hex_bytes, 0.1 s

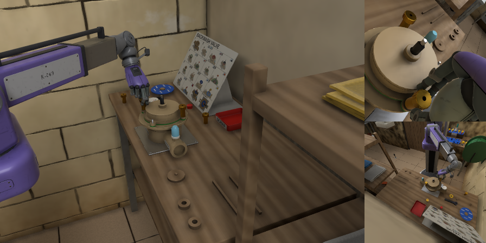R -176 547 1161, -5 100 8, 49 9 -87, 25, tips 15 26 122, 24 68 124, 5 65 123, -7 29 65, -17 31 57. Base. Camera 694, -2 49 87, 100 4 0

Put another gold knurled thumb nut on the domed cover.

7FC8048007FC7B4542A0F80080080080080080080080C8008007F580F7FF800828800800800
